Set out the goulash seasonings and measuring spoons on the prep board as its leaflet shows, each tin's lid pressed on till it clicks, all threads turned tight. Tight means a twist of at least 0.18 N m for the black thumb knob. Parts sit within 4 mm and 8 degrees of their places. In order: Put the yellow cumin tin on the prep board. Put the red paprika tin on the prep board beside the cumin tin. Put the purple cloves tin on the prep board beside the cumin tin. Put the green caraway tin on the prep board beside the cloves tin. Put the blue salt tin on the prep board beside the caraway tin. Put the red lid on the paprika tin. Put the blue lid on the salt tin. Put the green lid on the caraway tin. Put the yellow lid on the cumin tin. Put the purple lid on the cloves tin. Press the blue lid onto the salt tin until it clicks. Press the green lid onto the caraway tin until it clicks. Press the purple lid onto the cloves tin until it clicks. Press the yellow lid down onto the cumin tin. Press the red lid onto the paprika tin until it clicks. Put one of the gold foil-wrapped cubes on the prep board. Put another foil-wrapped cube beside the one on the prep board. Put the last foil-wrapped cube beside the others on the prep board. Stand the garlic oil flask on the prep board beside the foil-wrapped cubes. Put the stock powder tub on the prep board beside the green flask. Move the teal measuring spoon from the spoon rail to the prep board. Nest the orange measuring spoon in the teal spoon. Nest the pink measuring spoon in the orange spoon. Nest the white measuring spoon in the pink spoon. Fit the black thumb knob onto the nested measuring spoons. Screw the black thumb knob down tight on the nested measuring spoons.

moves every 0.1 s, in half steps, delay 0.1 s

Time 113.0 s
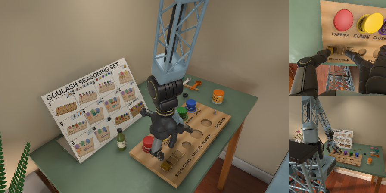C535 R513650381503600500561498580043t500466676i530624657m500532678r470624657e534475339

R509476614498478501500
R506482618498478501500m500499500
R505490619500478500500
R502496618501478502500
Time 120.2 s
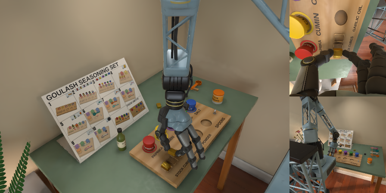C535 R519655376497598480576489436025t500475676i530602673m500524678r470603672e522485335

R501508497
hold
hold
R501506497
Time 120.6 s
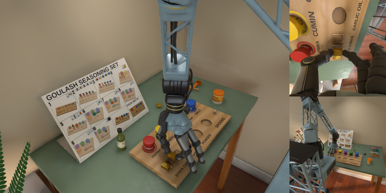C535 R519656376497598479576489435025t500475676i530602673m500524678r470603672e521486336

R502512495501498502500
R502514495
R501514497
R500510500
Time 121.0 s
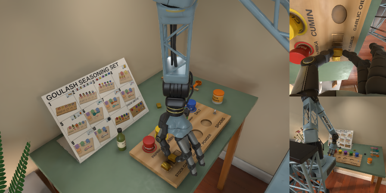C535 R519659375497598480576489436025t500475676i530602673m500524678r470603672e520487337

R501508502
R502504503
R500502504
R498502505
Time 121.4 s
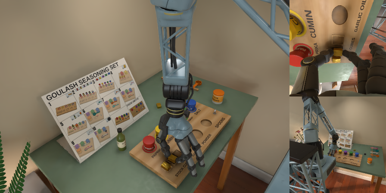C535 R519660376497598480576489436025t500475676i530602673m500524678r470603672e520488338

R498502505502500499500t500503499m500495499
R500502500512500498500t500501500m500498500
R499504494523500496500t500499500m500500499
R500504491525500495500m500500499
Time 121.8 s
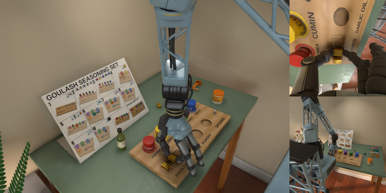C535 R519660376498599488576494435026t500475676i530602673m500525679r470603672e520487334

R500504491522500494500t500498500m500500499
R500504496t500498500m500501500
Rt500496500m500503500
Rt500491500i500507496m500507500r500507496
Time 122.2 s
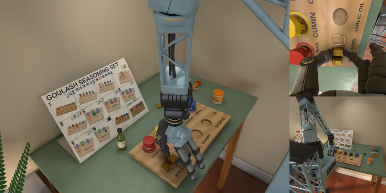C535 R519661375500600498576498435029t500474676i530602673m500527678r470603672e519487327

Rt500490500i500514491m500506500r500514491
Rt500490500i500515490m500503500r500515490
R500496500500498500500t500493500i500513490r500514490
R500476504500496500500t500495501i500510493r500509493
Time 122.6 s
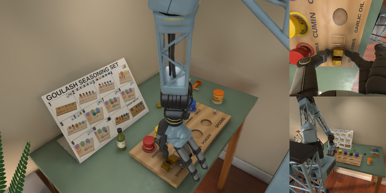C535 R519661375500600498576498435044t500464675i530617663m500532678r470618662e519487327

R498454513500490500500t500500501i500507495r500506495
R497448536500470500500t500503500i500504497e525474488
R493456561503450501500t500504500r500503497
R492468576502440499500
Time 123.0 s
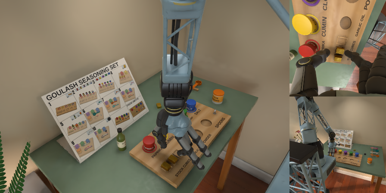C535 R518651382500600499588499453044t500465676i530623658m500532678r470622659e525481326

R493474577500436500500i500502498
R493480577500436500500r500504497
R494484579501438502500
R492488580501440502500r500502498
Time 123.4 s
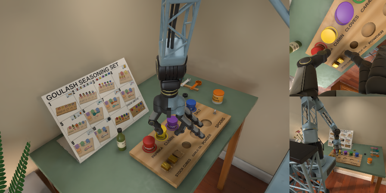C535 R516646399501600499600499500042t500466676i530623659m500532678r470624658e528480338

R491490583501438502500
R491496583500438500500
R492502585500438500500
R493508586501438502500
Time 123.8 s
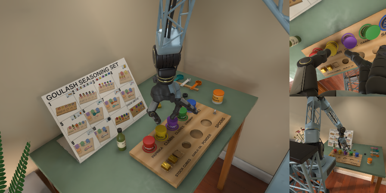C535 R514645418501600499589499546042t500466676i530623659m500532678r470625657e530482352

R492510585501440502500
R494514584501440502500
R493516582501438502500e511526569
R496518583501438502500e512530571
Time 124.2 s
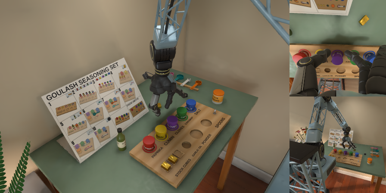C535 R513648436501600500558500581042t500466676i530623659m500532678r470625657e532487368

R495518581501438502500e517530571
R495518581501440502500e519532572
R495518581501440502500e521534571
R494520579499440503500e522536568
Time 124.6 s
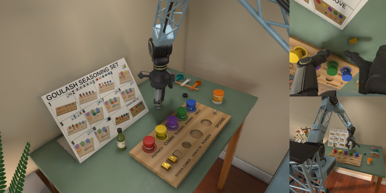C535 R512652454501600500515500599042t500466676i530623659m500532678r470625657e536495383

R494522572499446503500e522536563
R496530555501460502500
R498534533501474502500
R499522514501488502500
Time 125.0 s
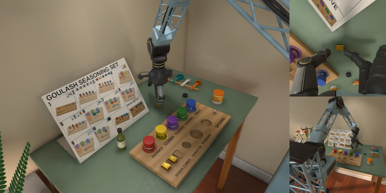C535 R511659466500600499482501598042t500466676i530623659m500532678r470625657e539503395

hold
R500498500
hold
R500502500
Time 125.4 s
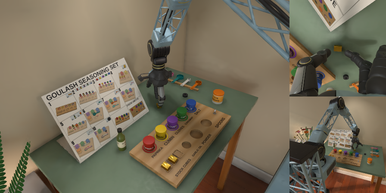C535 R511659466500600499481501598042t500466676i530623659m500532678r470625657e539503395

R500508500502502499500
R500516500503504498500
R500524500
R499528498
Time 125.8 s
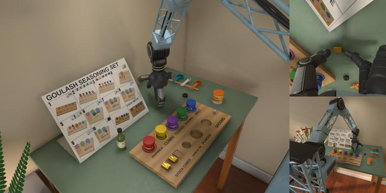C535 R511663467500600500483500599042t500466676i530623659m500532678r470625657e537505396

R500524500
R500518500t500502500i500502498m500498500
R500510500t500505500m500495500
Rt500505500
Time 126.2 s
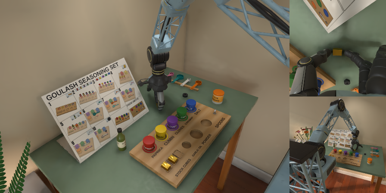C535 R511667467500600501483500599039t500468676i530622659m500530678r470625657e536508397

R502502499t500505500m500495500
Rt500505500m500495500
Rt500501500m500499500
Rt500506498i500501499m500491497r500497502
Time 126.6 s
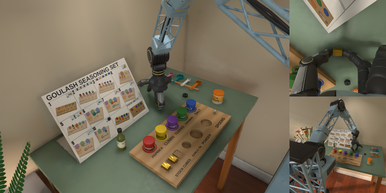C535 R511667466500600500483500599028t500473676i530622659m500524678r470624658e536508397

Rt500514496i500498502m500480493r500493506
R500500500t500521492i500494505m500470487r500493506
R500492500i500492506r500492506
R500484500i500491506m500473489r500492506
R500474500t500516494i500494504m500476490r500492506
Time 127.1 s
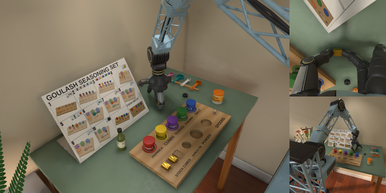C535 R511666466500600501483500599022t500476675i530611668m500522677r470615665e537507397

R500468500t500515495i500498501m500477491r500492505
R498466501t500514495m500478492r500492505
R500470500i500503498m500479492r500492505
R500482500t500513496m500480493r500492505
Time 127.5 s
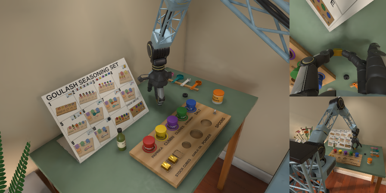C535 R511659466500600501483499599023t500476675i530603673m500522677r470605671e538503394

Rr500492504
Rt500512496r500495502
Rm500481493r500497501
R501496497500502500500t500511497m500483494r500497501
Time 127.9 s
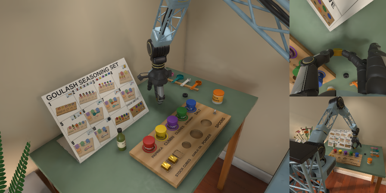C535 R511658466500600501483500599023t500476675i530604673m500522677r470598675e538502394

R502482483500514500500t500510497m500484495
R506470465502530499500
R508470445503546496500t500510497m500485495
R510476432502556495500t500509497m500486495
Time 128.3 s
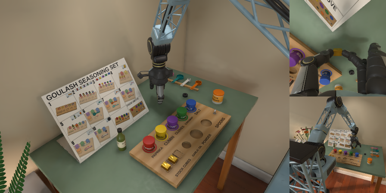C535 R512653460501600502504498600023t500476675i530604673m500522677r470595676e536497386

R511482430500560496500t500508498m500487496
R511482430500560496500t500507498m500488496
R511480430499560494500m500489496
R509480431499560494500
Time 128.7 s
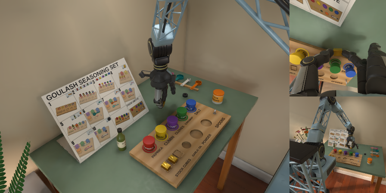C535 R514649444505600500548497588024t500475676i530604673m500522678r470595676e531491372

R511484430499560494500t500507498m500490497
R513486429499560494500
R515488428497558495500t500506498
R515490428497558495500
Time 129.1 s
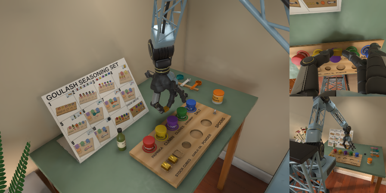C535 R517646429508600497581496558024t500475676i530604673m500523678r470595676e527488358

R516494429495560496500m500491497e482494444
R515496428495560496500e484496447
R516500427494560494500
R517502428495558496500
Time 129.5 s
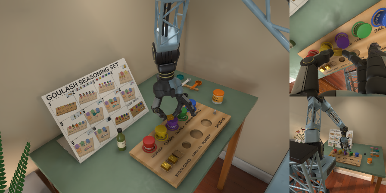C535 R521645413508599491599494516024t500475676i530604673m500523678r470595676e524486347

R516504429494558497500
R516508429494560497500
R514512430494560497500
R512516431495558498500
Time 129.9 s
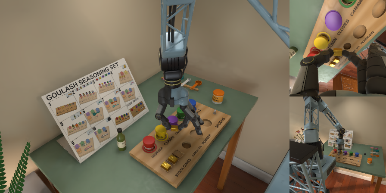C535 R524646397504599484595492471024t500475676i530604673m500523678r470595676e524484340

R511522434493556499500
R510528440493552499500
R509536458496538500500
R505538476497522499500
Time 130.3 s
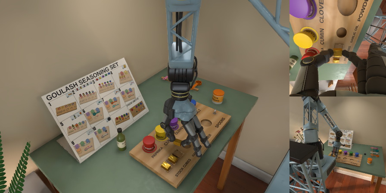C535 R525653385497598480578490438024t500475676i530604673m500523678r470595676e523485339

R501524490
R501508497498502501500
hold
hold
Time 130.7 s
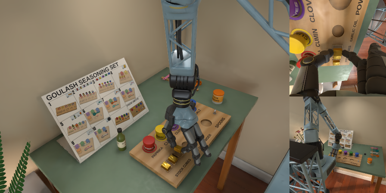C535 R526656383497598480575489435024t500475676i530604673m500523678r470595676e521487341

R501506497502498499500e492506491
R501512493503498498500
R502514495
R500514500
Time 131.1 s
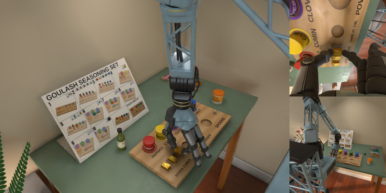C535 R526658383498598481576489436024t500475676i530604673m500523678r470595676e520489340

R501510502
R500508500
R501504502
R500502504
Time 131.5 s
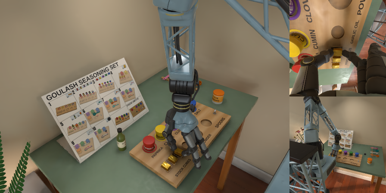C535 R526660383498598481576489436024t500475676i530604673m500523678r470595676e519490341

R499500507
R498502505502500499500t500505499i500503498m500492498
R498504501512500498500t500502499i500501499m500497499
R499504494522500494500t500499500i500501500m500501500
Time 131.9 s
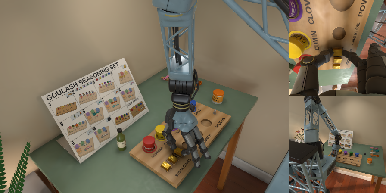C535 R525660384498599484576491435025t500475675i530604673m500523678r470595676e518490340

R501504490527500494500
R500504491522500494500t500499500i500502499
R500502496512500498500t500498500m500500499
Rt500496500i500501500m500503500r500502499
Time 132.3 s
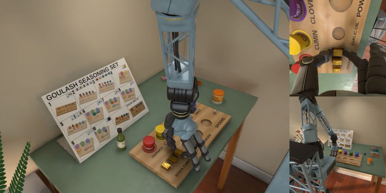C535 R526661383501600499576498435028t500473676i530605672m500525678r470595676e518489331

Rt500493500i500507495m500507500r500511494
Rt500492500i500509494r500517491
Rt500493500i500515489m500504500r500517490
R500496500t500494500r500515490
